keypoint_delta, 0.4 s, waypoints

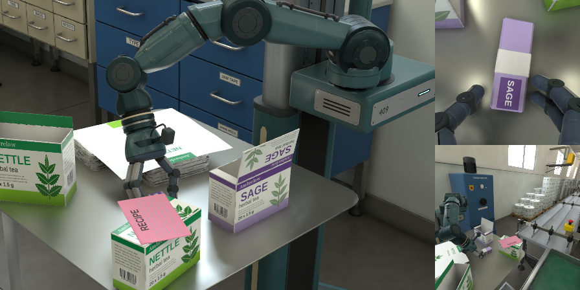R -85 646 1114, 28 85 -45, -74 -11 -67, 48, tips 0 -31 122, 10 31 123, -10 30 123. Camera 666, 1 43 90, 100 -3 0

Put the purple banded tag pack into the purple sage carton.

R500500500494499495506501505t500507502i500503500m500494501
